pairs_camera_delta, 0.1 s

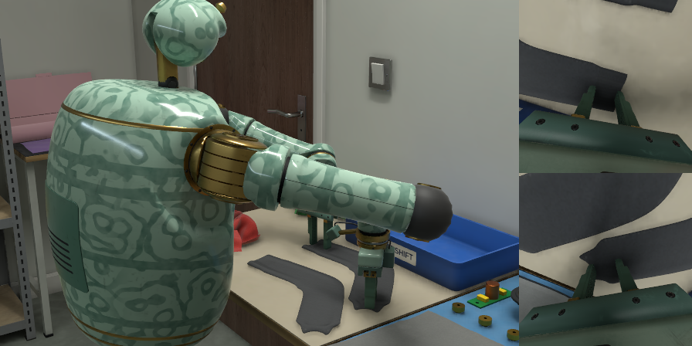R 233 261 1496, 2 96 29, 23 -29 93, 36. L 153 173 1798, 3 96 28, -69 -18 70, 36. Base. Camera 1491, -2 -96 -28

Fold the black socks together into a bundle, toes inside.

R: position x=+0 y=+4 z=+2 rotation rx=-0.3 ry=-0.6 rz=+0.3 grip=-4 | L: position x=+2 y=+1 z=+0 rotation rx=+0.0 ry=-0.5 rz=-0.1 grip=-4 | base forward=+0 left=+0 turn_left=+0.0
